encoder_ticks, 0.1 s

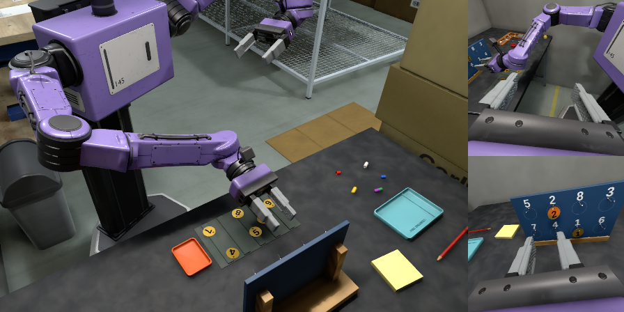R joints 90 30 72 89 -13 87 78, 713 -167 963, 91 -29 -28, -30 -95 2, 39. L joints 150 58 31 108 28 -77 101, 440 143 1139, -14 -92 -37, -97 21 -14, 94. Torso joints 719. Camera 904 -635 1554, -42 63 -65, 83 56 1
3071,2388,2869,3063,1902,3034,2933,39,3760,2709,2397,3273,2367,1174,3197,94,719

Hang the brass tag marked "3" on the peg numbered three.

3073,2399,2899,3127,2044,3037,2863,39,3760,2709,2397,3273,2366,1174,3197,94,719
